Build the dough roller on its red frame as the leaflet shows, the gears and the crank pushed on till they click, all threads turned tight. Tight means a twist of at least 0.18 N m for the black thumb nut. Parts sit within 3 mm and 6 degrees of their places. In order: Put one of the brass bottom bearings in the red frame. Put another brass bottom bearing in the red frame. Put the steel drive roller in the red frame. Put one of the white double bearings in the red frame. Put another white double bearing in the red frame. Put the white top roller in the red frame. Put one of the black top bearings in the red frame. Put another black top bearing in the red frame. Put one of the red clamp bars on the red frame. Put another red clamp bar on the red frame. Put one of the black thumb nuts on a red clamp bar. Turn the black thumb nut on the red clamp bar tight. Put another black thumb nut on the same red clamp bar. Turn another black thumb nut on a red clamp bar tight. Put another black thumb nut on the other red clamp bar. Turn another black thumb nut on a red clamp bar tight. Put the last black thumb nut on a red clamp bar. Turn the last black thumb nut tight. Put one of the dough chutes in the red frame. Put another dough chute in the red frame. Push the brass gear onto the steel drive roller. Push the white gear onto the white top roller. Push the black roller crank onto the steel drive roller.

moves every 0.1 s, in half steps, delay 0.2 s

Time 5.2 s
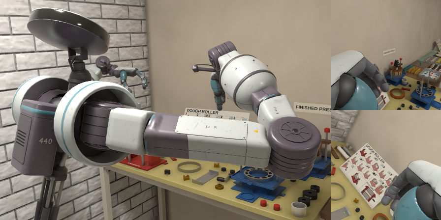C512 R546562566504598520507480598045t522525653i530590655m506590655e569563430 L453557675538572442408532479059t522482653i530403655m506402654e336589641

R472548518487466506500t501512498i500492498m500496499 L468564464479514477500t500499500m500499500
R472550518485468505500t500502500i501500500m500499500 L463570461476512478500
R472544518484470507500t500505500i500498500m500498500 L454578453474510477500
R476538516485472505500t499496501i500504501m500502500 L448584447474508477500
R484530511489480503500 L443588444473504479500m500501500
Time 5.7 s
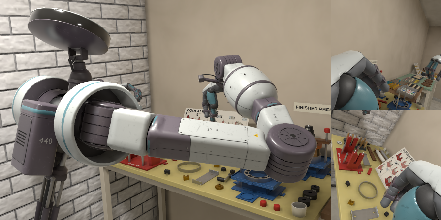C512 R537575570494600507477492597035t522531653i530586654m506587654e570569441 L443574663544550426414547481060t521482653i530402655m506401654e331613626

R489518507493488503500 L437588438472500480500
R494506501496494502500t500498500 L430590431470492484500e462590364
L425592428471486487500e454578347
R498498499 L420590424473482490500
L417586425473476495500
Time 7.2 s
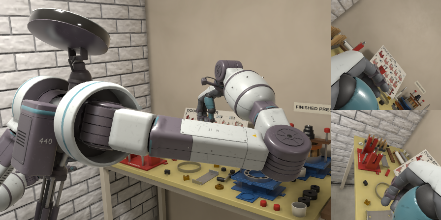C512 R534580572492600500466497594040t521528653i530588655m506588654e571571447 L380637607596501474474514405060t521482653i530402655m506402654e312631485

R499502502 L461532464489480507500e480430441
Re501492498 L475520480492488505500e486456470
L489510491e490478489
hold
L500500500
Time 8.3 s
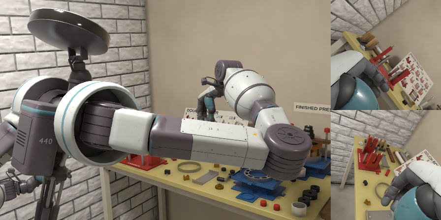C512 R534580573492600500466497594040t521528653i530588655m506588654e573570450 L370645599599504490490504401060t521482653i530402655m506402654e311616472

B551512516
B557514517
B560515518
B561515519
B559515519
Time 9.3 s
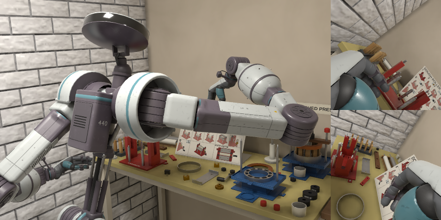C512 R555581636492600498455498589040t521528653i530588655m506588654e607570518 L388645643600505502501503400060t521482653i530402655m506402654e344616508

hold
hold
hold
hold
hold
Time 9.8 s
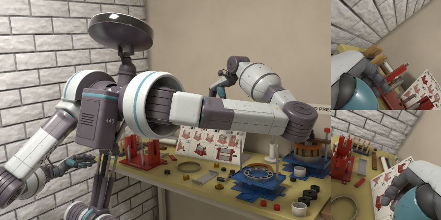C512 R556580640492600499454497589040t521528653i530588655m506588654e608570521 L389645645600505503502504400060t521482653i530402655m506402654e346616510

hold
hold
hold
hold
Rt504502500i500497500
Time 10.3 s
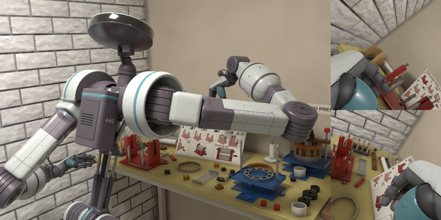C512 R556580641492600499454498589040t521528653i530588655m506588654e608570521 L389645645600505503503504400060t521482653i530402655m506402654e346616510

Rt507504500i500496500
hold
hold
hold
hold
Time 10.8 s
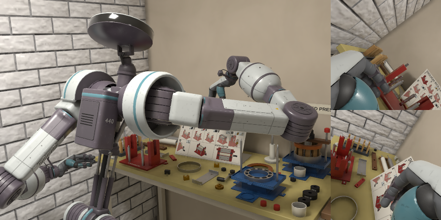C512 R556580641492600499454498589035t528531653i530584655m506588654e608570521 L389645645600505503503503400060t521482653i530402655m506402654e346616510

hold
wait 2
Re502488497
Re506466487
Re506452483
Re506450478
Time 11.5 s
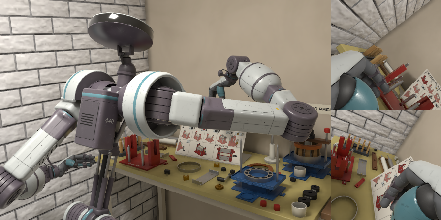C512 R556580641492600499454498589034t528531653i530584655m506588654e609567520 L389645645600505503503503400060t521482653i530402655m506402654e346616510

Re504450482
Re503452483
Re502450485
Re501452487
Re500454488
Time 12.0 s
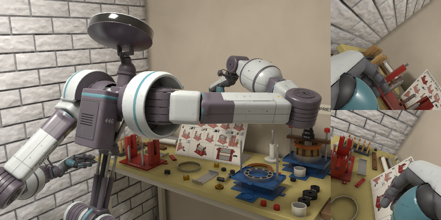C512 R556580641492600499454498589034t528531653i530584655m506588654e610553516 L389645645600505503503504400060t521482653i530402655m506402654e346616510

Re500454486
Re498454487
R500498500e497454489
Re496454491
Re495454492
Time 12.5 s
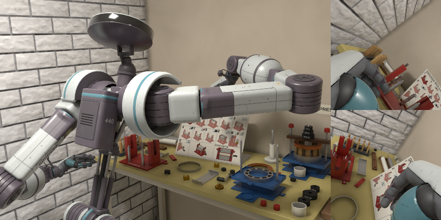C512 R556580641492600499454498589034t528531653i530584655m506588654e610541513 L389645645600505503503504400060t521482653i530402655m506402655e346616510

Re494454494
Re493454496
Re493454493
Re490452496
Re489452498
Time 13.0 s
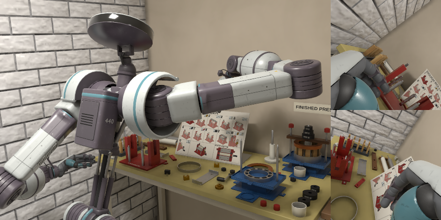C512 R556580641492600499454498589034t528531653i530584655m506588654e608528511 L389645645600505503503503400060t521482653i530402655m506402655e346616510

Re489454498
Re490460496
hold
Re497488501
hold
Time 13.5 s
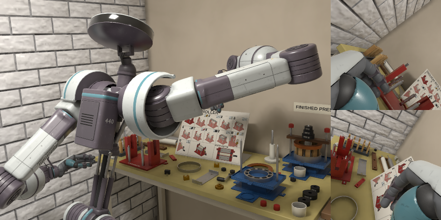C512 R556580641492600499454498589034t528531653i530584655m506588654e605518511 L389645645600505503503504400060t521482653i530402655m506402654e346616510

hold
hold
R498502499500498500500
R489516495500488500500
R477534491500474500500
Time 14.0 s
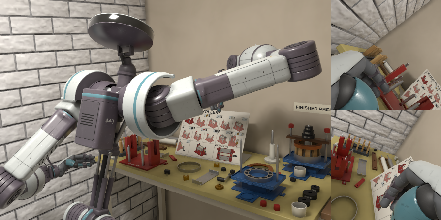C512 R556580641492600499454498589034t528531653i530584655m506588654e605517511 L389645645600505503503504400060t521482653i530402655m506402654e346616510

R463556487500456500500e512540526
R457570483502440501500e511548542
R456570484502430501500
R460566485500428500500
R463558487500428500500e505546569
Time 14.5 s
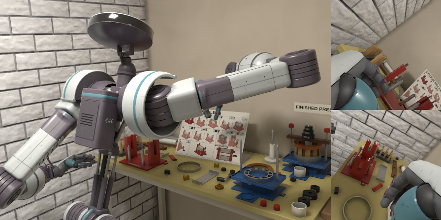C512 R547593637493600497424497565034t528531653i530584655m506588654e608528520 L389645645600505503503504400060t521482653i530402655m506402654e346616510

R463556487502428501500e499538574
R463554487502428501500e494538581
R466552486500428500500e491534584
R468552487497428501500e487530586
R470548488499428502500e482526586
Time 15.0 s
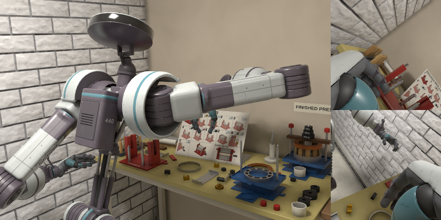C512 R537609633496600496400496503034t528531653i530584655m506588654e608540539 L389645645600505503502503400060t521482653i530402655m506402655e346616510

R468550487500428500500e478526585
R468552487500428500500e473524585
R465552488498428499500e471524585
R463554487498430499500e467524583
R463556487498428499500e464524581
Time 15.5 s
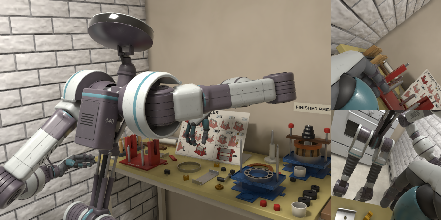C512 R529622629497600495421494439034t528531653i530584655m506588654e602547561 L389645645600505503502504400060t521482653i530402655m506402654e346616510

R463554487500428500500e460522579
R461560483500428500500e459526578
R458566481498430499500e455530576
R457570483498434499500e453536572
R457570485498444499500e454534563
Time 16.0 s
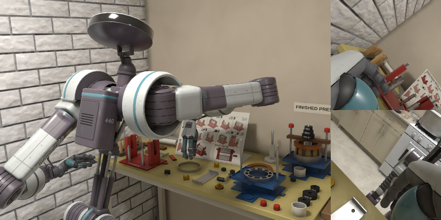C512 R518638625500600494477494403034t528531653i530584655m506588654e592555582 L389645645600505503502503400060t521482653i530402655m506402654e346616510

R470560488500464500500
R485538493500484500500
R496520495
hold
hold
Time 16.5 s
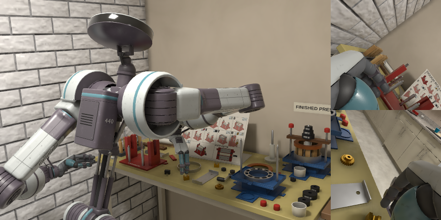C512 R510653622502600493513493401034t528531653i530584655m506588654e584562591 L389645645600505503502504400060t521482653i530402655m506402654e346616510

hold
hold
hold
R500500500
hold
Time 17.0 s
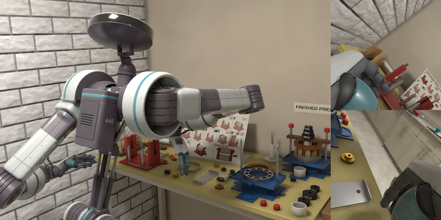C512 R510654622502600493512493401034t528531653i530584655m506588654e584562591 L389645645600505503503504400060t521482653i530402655m506402655e346616510

R496490502
R490480505
R469478516
R447486528e464496543
R438498535e455504550
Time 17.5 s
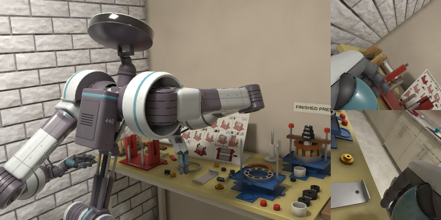C512 R509651622502600493512493401034t528531653i530584655m506588654e583561593 L389645645600505503503504400060t521482653i530402655m506402654e346616510

R442510532e457514544
R461520521502500501500e470518529
R483520508
R497512501
R500504500
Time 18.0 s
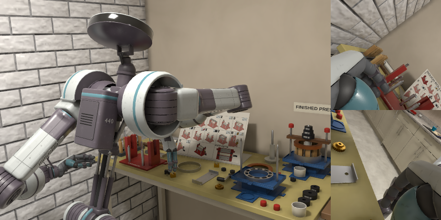C512 R495652630502600493512493401034t528531653i530584655m506588654e573564603 L389645646600505503503503400060t521482653i530402655m506402654e346616510

hold
hold
R498508499500502500500
R498518499
R500526500498502499500
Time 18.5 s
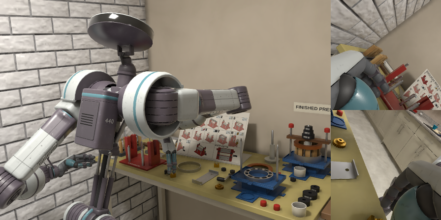C512 R495654630502600494512494401034t528531653i530584655m506588654e573565603 L389645645600505503503504400060t521482653i530402655m506402654e346616510

R500526500498504499500
R500522500
R500514500
R498506499
hold
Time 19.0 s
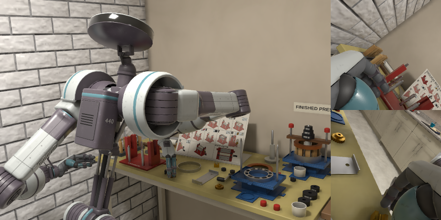C512 R495660630502600493510492401034t528531653i530584655m506588654e572569603 L389645645600505503503503400060t521482653i530402655m506402655e346616510

R500500500
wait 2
R500504500
R500506500
R500508500
R500500500t500500501
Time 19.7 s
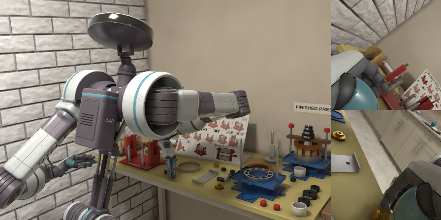C512 R495661630502600493510493401034t528531653i530584655m506588654e572570603 L389645645600505503503504400060t521482653i530402655m506402655e346616510

Rt499499501
Rt499498501
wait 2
Rt499497500
hold
R503500507t500497499
R504498512502500501500t500498499
R504498509t501500499
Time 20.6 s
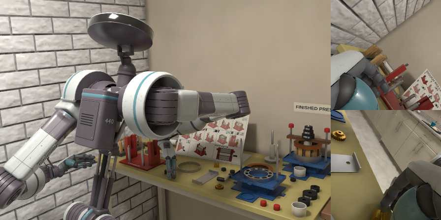C512 R495661630502600493510493401036t527530654i530584655m506588654e572570603 L389645645600505503503504400060t521482653i530402655m506402654e346616510

R502498504t500502500
Rt500502501
hold
Rt500504500i500493500
Rt500512500i500489500
Rt500511500i500489500
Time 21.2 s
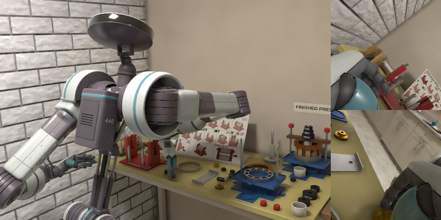C512 R496660631502600494510494401035t528531654i530584655m506588654e572570603 L389645645600505503503504400060t521482653i530402655m506402654e346616510

Ri500490499
Ri500489499
Rt500505499i500489498
Rt499507498i500489498
Rt499511497i499486496
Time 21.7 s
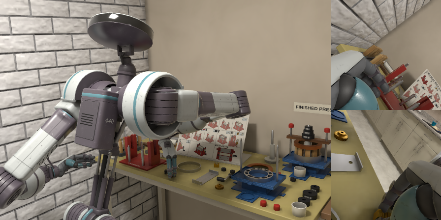C512 R496660631502600494510494401021t528539654i530571656m506588654e572569603 L389645645600505503503504400060t521482653i530402655m506402654e346616510

Rt499514496i498484494
Rt500517495i498484493
Rt502521494i499487495
hold
hold
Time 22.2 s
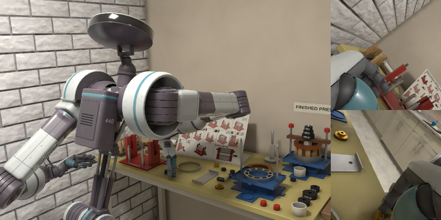C512 R496660631502600494510494401020t526539654i529570655m506588654e572570603 L389645645600505503503504400060t521482653i530402655m506402655e346616510

R500482500
R500458500500504500500
R500428500500526500500e525464483
R500412500500552500500e541458464
R502410501500564500500e548462452
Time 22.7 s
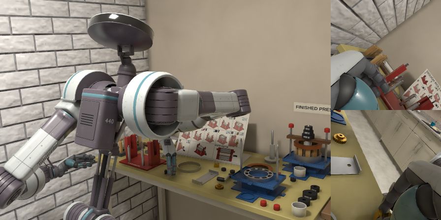C512 R495654632502600494506494400018t526541654i529572656m506588654e575565601 L389645645600505503503504400060t521482653i530402655m506402654e346616510

R501420503499568502500e549470448
R496430510499568502500e546476449
R493434515501568503500e542476448
R488440519501570503500e538476450
R485444524500570500500e534476453
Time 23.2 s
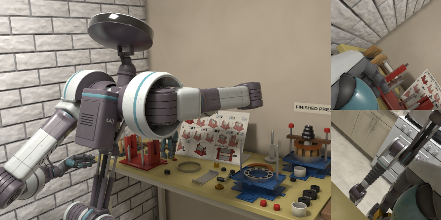C512 R495632633499600494449494414018t527542654i529572656m506589654e587556589 L389645645600505503503504400060t521482653i530402655m506402654e346616510

R484452530499568502500e528478459
R480458537501568503500e523474463
R476468542502568501500e520476468
R474474545502568501500e515472476
R471482550503570502500e509466482
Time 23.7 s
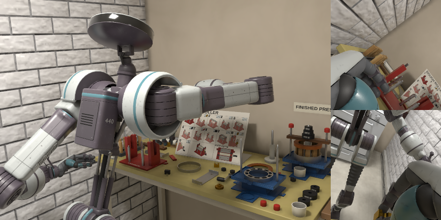C512 R490619641496600496407495462018t527542654i529572656m506589654e593549579 L389645645600505503503504400060t521482653i530402655m506402654e346616510

R467488553503570502500e504456490
R466492554503568502500e493440503
R465498556502566501500e481426516
R468498555503560502500e468412525
R467498553503554502500
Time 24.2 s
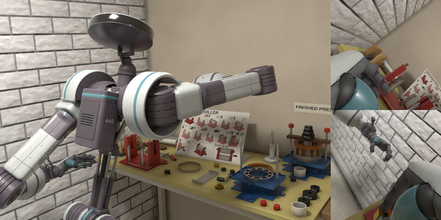C512 R482615655495600499403495525018t527542654i529572656m506589654e592534580 L389645645600505503503504400060t521482653i530402655m506402655e346616510

R469504549502548501500
R468506551503542499500
R468514551503538499500e442450549
R475520544503528499500e472508537
R489528526502514501500e492530524
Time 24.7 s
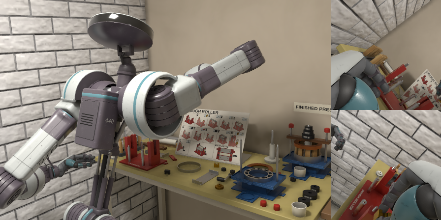C512 R473616669495600501424495565018t527542654i529572656m506589654e577512592 L389645645600505503503504400060t521482653i530402655m506402655e346616510

R498524511
R501512503
R500502500503500499500
hold
hold
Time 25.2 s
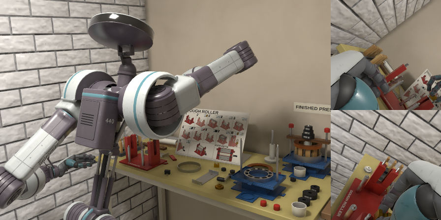C512 R471621674495600502431495572018t527542654i529572656m506589654e576517595 L389645645600505503502504400060t521482653i530402655m506402654e346616510

R501502498504502500500
R505504496511504502500
R507504493515506502500
R508504491517508503500
R505504491514506504500
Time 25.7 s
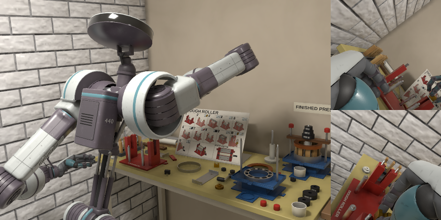C512 R471622674494600508433490573018t527542654i529572656m506589654e581524592 L389645645600505503503503400060t521482653i530402655m506402655e346616510

R502504497508504503500
R500504500
R496504500
R496504500
R498504499
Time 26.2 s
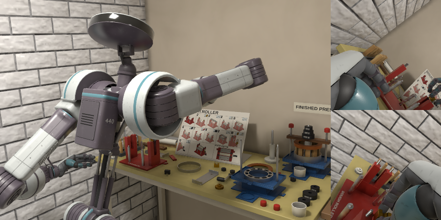C512 R472623673493598516436483575018t527542654i529572656m506589654e586534589 L389645645600505503503504400060t521482653i530402655m506402654e346616510

R503504499497500501500
R503506502495500504500
R501508503494500506500
R502510504492500505500e494484506
R500498500501500498500e500502500
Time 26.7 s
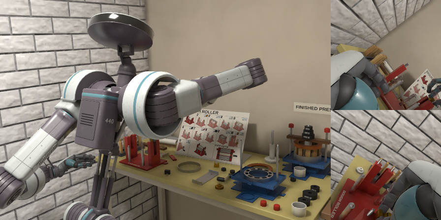C512 R472624673491599514436484575018t526542654i529572656m506589654e585534589 L389645645600505503503504400060t521482653i530402655m506402654e346616510

R498492499e505508496
hold
hold
hold
hold
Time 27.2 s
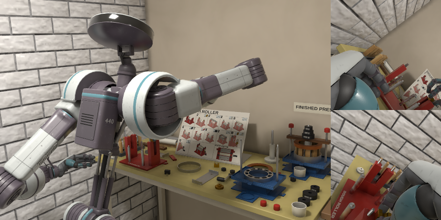C512 R472624673491599514436484575018t527542654i529572656m506589654e585534589 L389645645600505503503504400060t521482653i530402655m506402654e346616510

R500500500499500502500
R503498499497500508500
R504496500495500511500
R504496500497500508500
R502498501
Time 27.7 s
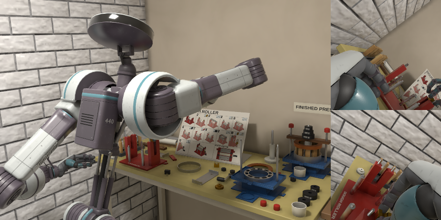C512 R472624673488598512437483576018t527542654i529572656m506589654e586533588 L389645645600505503503504400060t521482653i530402655m506402654e346616510

R500502500
R500504500
R500506500
R500506500
R500508500
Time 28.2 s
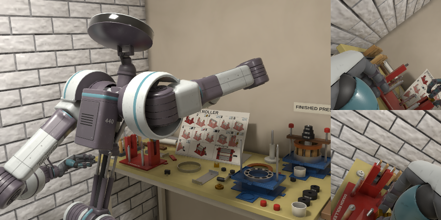C512 R472624673486598512437482576018t527542654i529572656m506589654e587534588 L389645645600505503503504400060t521482653i530402655m506402654e346616510

R500508500
hold
hold
hold
R498504499
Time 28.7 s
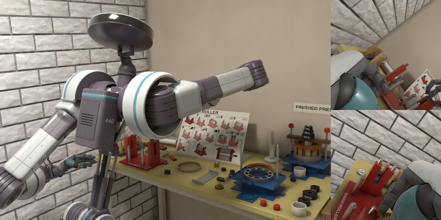C512 R472626673486598512437482576018t526542654i529572656m506589654e587536588 L389645645600505503503504400060t521482653i530402655m506402655e346616510

R500516500
R500530500
R498548499t504500500
R497558501t507499500
R498558499t510499500e500554504
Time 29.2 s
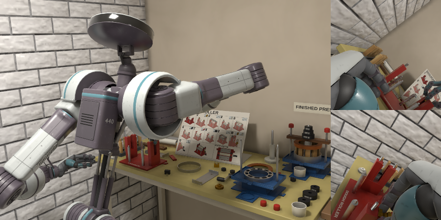C512 R473631673486598512437482576018t525542654i529572656m506589654e587541588 L389645645600505503503503400060t521482653i530402655m506402654e346616510

R500556496t512503499i500488496e499548502
R500544496t513508498i500491497
R500528496t510514496i500492497
Rt502520495i500492497
Rt495524493i500492497
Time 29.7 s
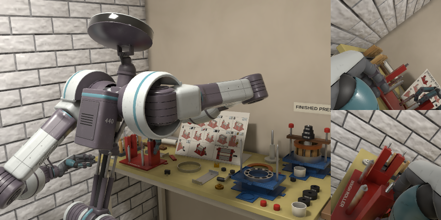C512 R472642673485598512437482576023t535536655i530572656m506589654e587551589 L389645645600505503502504400060t521482653i530402655m506402655e346616510

Rt492527492i500492498
Rt491528491i500492498
R496504502t494529489
Rt501523491i500492498
R499500502t504520492i500493498
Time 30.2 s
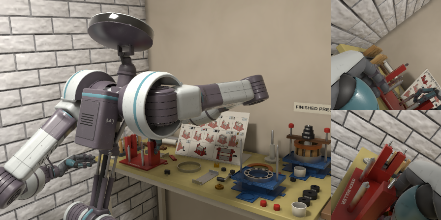C512 R473643672486598512437482576016t523546653i530576657m506589654e587552589 L389645645600505503502504400060t521482653i530402655m506402654e346616510

Rt504517493i500494498
Rt504514494i500494498
Rt503511495
hold
Rt502495500i500502500
Rt509486501i500504501
Rt514480500i500505500
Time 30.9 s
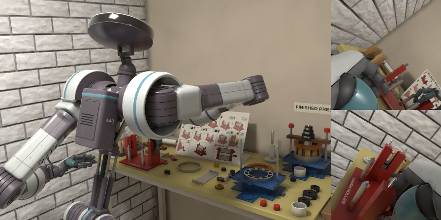C512 R473643672486598512437482576016t524546652i531577657m506589654e587552588 L389645645600505503503504400060t521482653i530402655m506402654e346616510

R498500499t516480499i500502500
Rt504493500
Rt493504501i499501499
Rt489508502i499502499
Ri499503498
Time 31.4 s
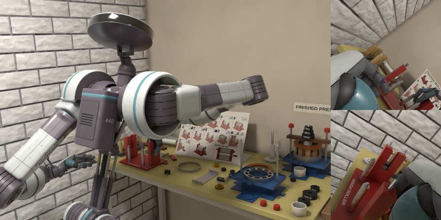C512 R473643672486598512437482576040t538525652i531581657m506589654e587552589 L389645645600505503503504400060t521482653i530402655m506402654e346616510

hold
Rt498500500
hold
hold
R501480498
R504454498498500499500
